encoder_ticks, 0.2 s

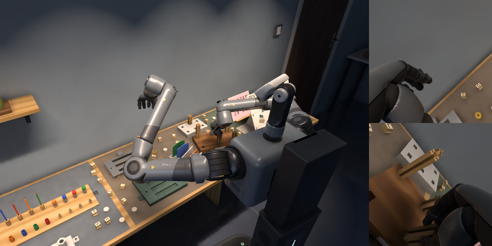R joints 67 54 -66 116 -139 98 -111, 498 -115 101, -2 -34 -94, 100 -7 1, 16, tips 16 30 123, 25 63 124, 6 62 124, -13 42 57. L joints 44 64 -11 120 62 -101 44, 565 269 334, 0 0 -100, -100 0 0, 96, tips 17 13 122, 29 -106 123, 6 -107 125, -18 -107 121. Torso joints 576. Base. Camera -445 654 1012, 71 -41 -57, -48 -88 2
2815,2664,1293,3371,472,3166,787,16,16,30,123,25,63,124,6,62,124,-13,42,57,2550,2772,1922,3413,2752,901,2544,96,17,13,122,29,-106,123,6,-107,125,-18,-107,121,576,0,0,2048

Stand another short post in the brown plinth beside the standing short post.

2809,2665,1286,3375,461,3157,792,1,20,59,111,24,47,118,6,47,117,-13,41,58,2550,2772,1922,3412,2752,901,2544,96,17,13,122,29,-106,123,6,-107,125,-18,-107,121,576,0,0,2048
